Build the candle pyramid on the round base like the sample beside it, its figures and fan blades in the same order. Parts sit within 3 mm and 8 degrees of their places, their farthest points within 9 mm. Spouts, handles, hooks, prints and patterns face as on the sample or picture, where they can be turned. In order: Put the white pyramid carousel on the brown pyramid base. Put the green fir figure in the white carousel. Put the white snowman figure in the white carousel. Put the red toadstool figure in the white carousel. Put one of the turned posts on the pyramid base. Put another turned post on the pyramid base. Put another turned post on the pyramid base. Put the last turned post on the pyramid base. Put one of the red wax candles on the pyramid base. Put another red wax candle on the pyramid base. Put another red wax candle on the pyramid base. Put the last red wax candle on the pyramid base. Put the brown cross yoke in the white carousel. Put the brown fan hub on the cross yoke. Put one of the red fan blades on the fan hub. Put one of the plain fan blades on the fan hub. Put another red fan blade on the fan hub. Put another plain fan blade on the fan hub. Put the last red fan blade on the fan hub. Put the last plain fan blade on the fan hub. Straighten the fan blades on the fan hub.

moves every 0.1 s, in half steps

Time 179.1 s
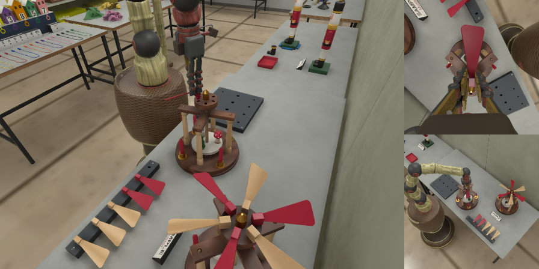C542 R491602424502600502449500586015e442496509

R500500503
R498506501501498502500
R498510501
R498512501
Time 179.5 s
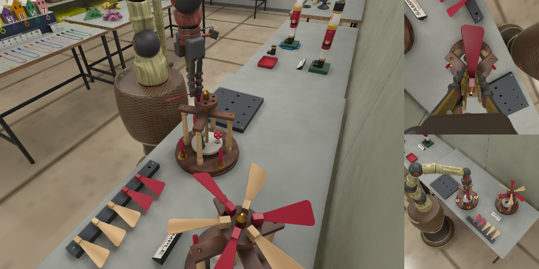C542 R491604424501600503448499585015e443497508

R497512502
R497514502500500497500
R497516502
R498518501502500496500
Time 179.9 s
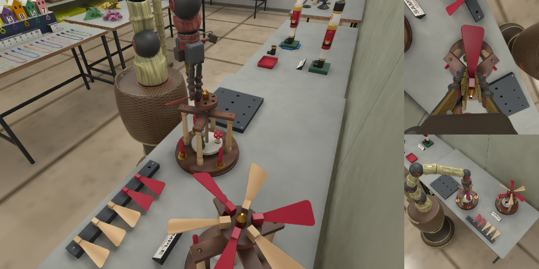C542 R490607424503600503448499585015e443497507

R498520501
R498518501
R498512504501500502500
hold
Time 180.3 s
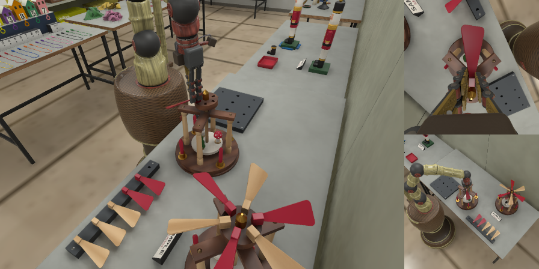C542 R490609424505600504448499585015e443497506

R498512504
hold
R498512504500500503500
R498508504
R498500504
R497496502498500501510
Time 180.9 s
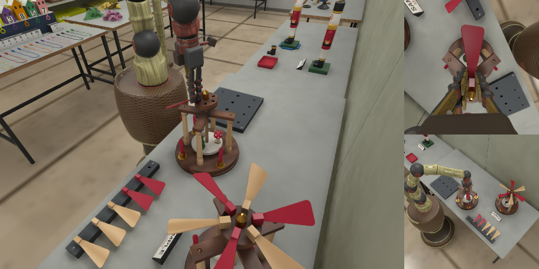C542 R490609424504600504448499585015e443498506

R497496502500500500508
hold
hold
hold
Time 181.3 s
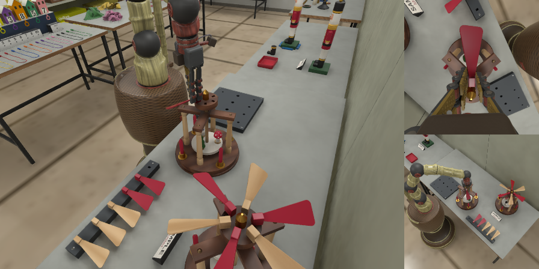C542 R490609424504600504448498585021e443497506

hold
R500482503
R500458503
R491438494500488500511
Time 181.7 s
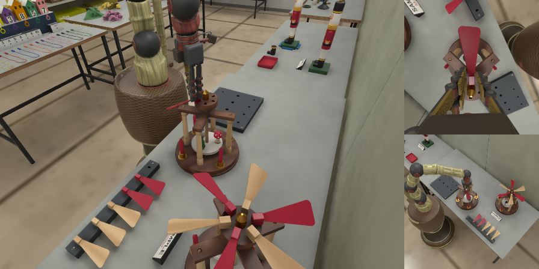C542 R490606424504600504448499585023e442497507

R474430479500468500500
R455448461500452500500
R439480443500446500500
R427510435500444500500
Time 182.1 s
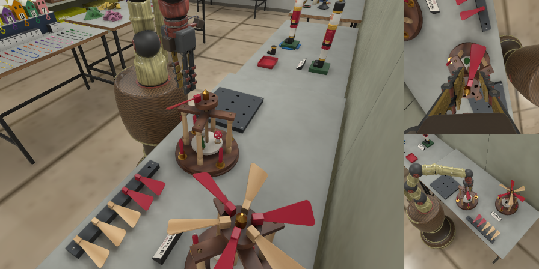C542 R482596416503600505424499565034e441496505

R422526431500446500500
R421534430498446501500
R422536431498448501500
R423536433498448501500
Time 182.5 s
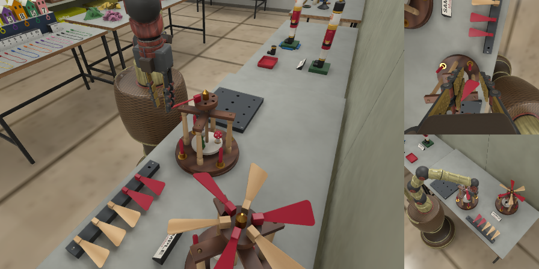C542 R465603400502600506405500530034e440500492

R423536433498448501500
R423536433498448501500
R422536431498448501500
R422536431498448501500
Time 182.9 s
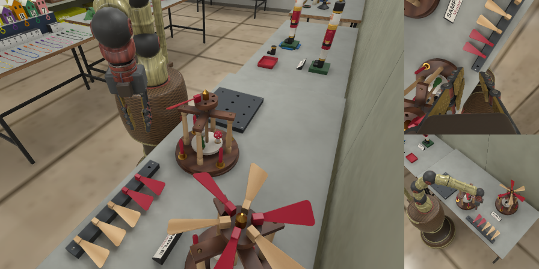C542 R449611384500600507400500491034e437506478

R423536433498448501500
R425538434498448501500
R426542433498446501500
R430552438498446501500
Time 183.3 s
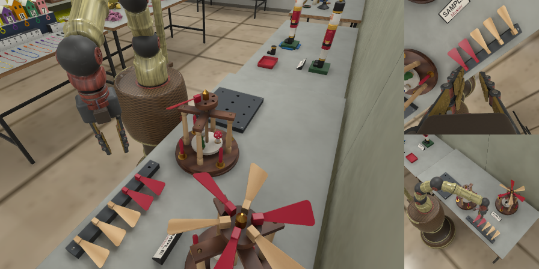C542 R432620369497600507412501453034e432515464

R437566445497448500500
R452580456497450500500
R464592470497452502500
R478602481497458502500
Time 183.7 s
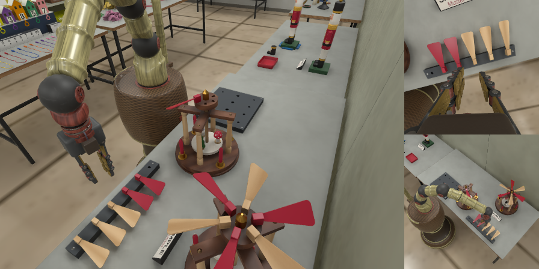C542 R421637359496600505435501424034e428525452

R491606492498464501500
R497602500497468500500
R501590502497474500500
R501562504498482501500
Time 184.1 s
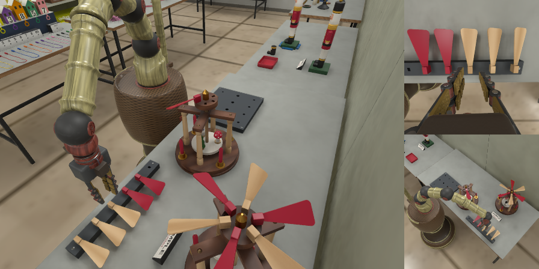C542 R420659357495600504455501411034e427534445

R501528504
hold
hold
hold
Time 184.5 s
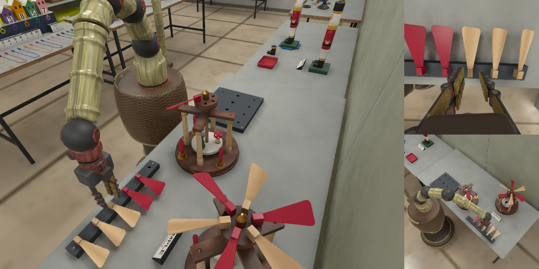C542 R420663358494600503459501409034e428536444

R504518505
R506540508499500498500
R504548509
R501540504
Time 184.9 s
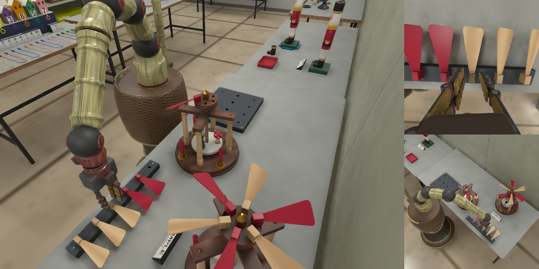C542 R421670358495600503459501409034e428539442

R500522503
hold
R500494503
R501496504498500501466
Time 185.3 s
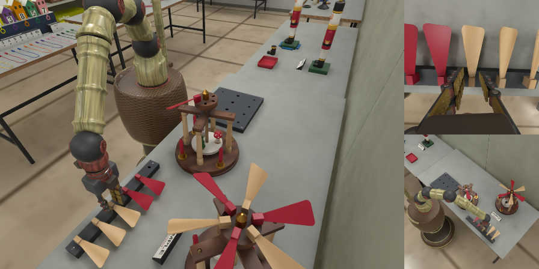C542 R421673358495600503458500409034e428541441

R500496503
R500496503500500500500
hold
hold
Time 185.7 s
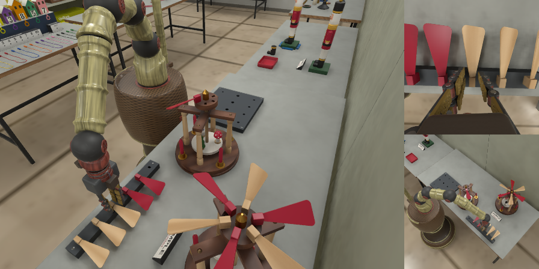C542 R421674359494600503458500409026e428541441

hold
hold
hold
hold
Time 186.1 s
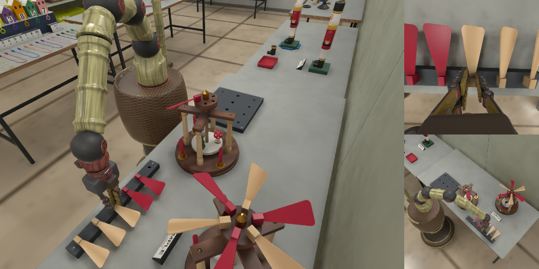C542 R421673359494600503458500409015e428541441

hold
hold
hold
R500484503
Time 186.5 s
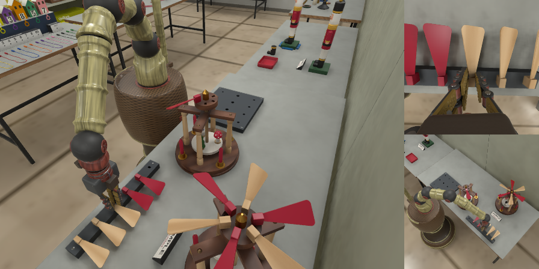C542 R421674359494600503458500409015e428541441

R501470502
R501460502
R504458502
R520442507500508500500
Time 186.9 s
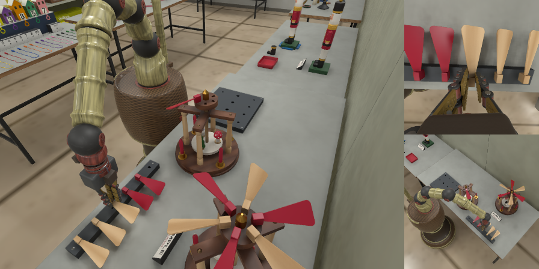C542 R422667359494600503458500409015e428537443

R541426514500518500500
R559422521499522498500
R571430526500524497500
R578434526502526499500
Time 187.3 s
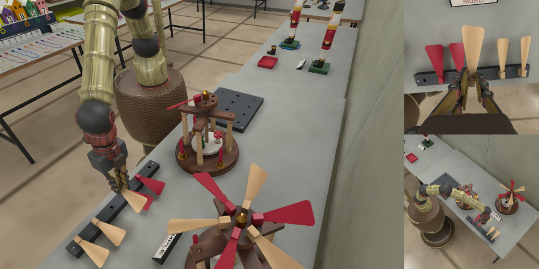C542 R433652362495600502445499416015e434528451

R581438526502526499500
R580440529500524497500
R580440532499524498500
R578438536499526498500
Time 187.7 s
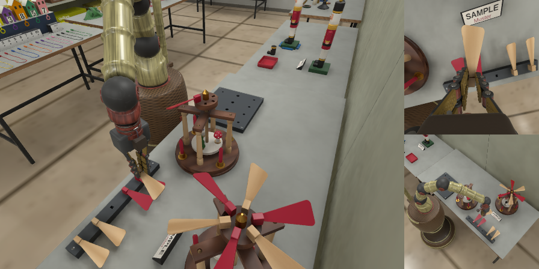C542 R449641367496600503432500426015e441521458

R576436537500526497500
R573438542500526497500
R571438546502526499500
R567438552502524499500
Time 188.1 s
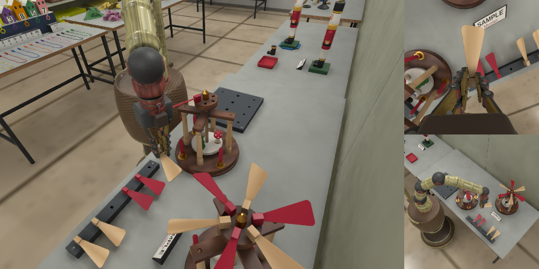C542 R467626377497600503418499443015e446514468

R564438557499524498500
R559438561499526498500
R557436565500526497500
R554438567502526499500
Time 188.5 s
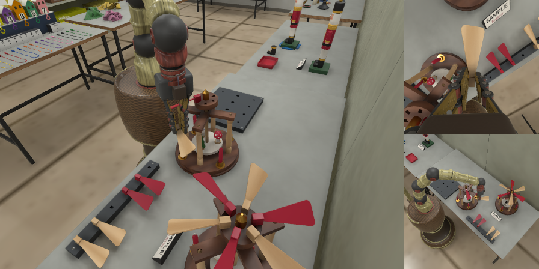C542 R481613389498600502409499460015e449506480

R549440571502524499500
R548440572502524499500
R547442575500526500500
R550450578500528500500
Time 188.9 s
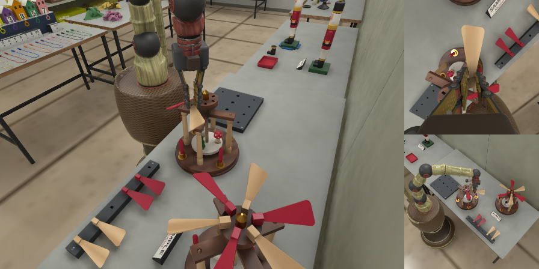C542 R492601404498600502403499478015e448501493

R550466578500530497500
R537504562500528497500
R523534540502522499500
R511532517502512499500
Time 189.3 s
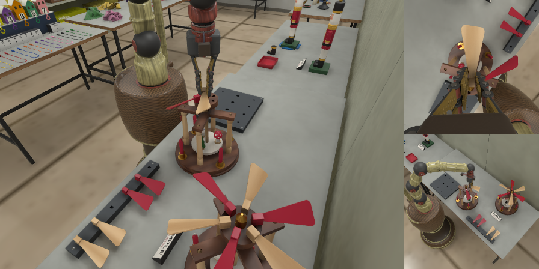C542 R500601418499600502400499498015e448499501

R502510503500504500500
hold
hold
hold
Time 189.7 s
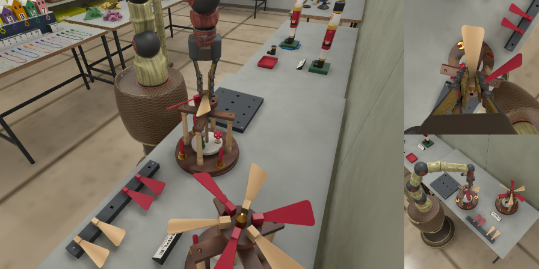C542 R500603418499600502400499499015e448499501

hold
R498504501
R497508500502498499500
R496510501
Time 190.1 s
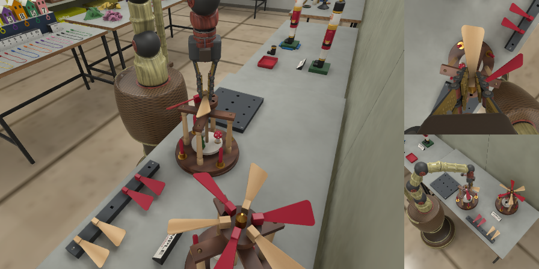C542 R500604418500600503400500499015e449499500

R497510502
R500514503500498500500
R501514502502498499500
R498516501504500499500
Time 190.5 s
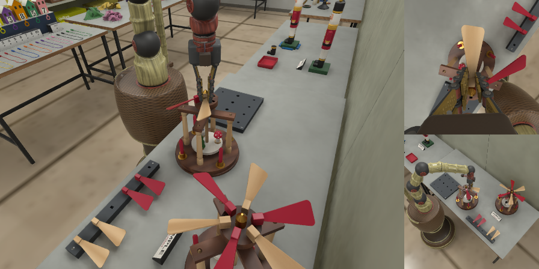C542 R500606417500600504400500498015e449500499

R498520501504500499500
R498522504
R498520507
R498514507
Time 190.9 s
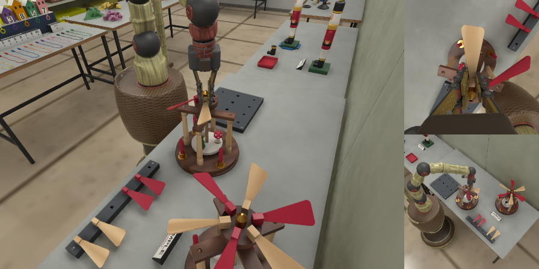C542 R500610417501600506400501498015e450500497

hold
R499512506500500503500
hold
hold
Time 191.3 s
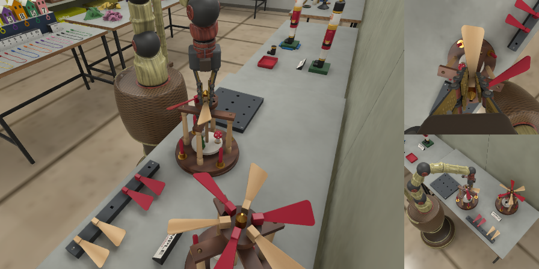C542 R501610417500600506400500498015e450501496

R496504505
R498498504500500500510
R498496504500500500508
hold
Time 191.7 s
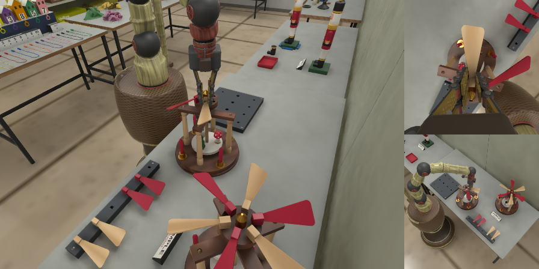C542 R501610417500600506400500497015e450501496

hold
hold
hold
R498492501
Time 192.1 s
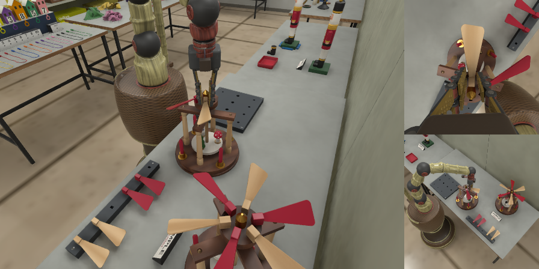C542 R500609418500600506400500497023e450501497

R498470501
R496446501499498498511
R477428493499486498500
R451426482500474500500
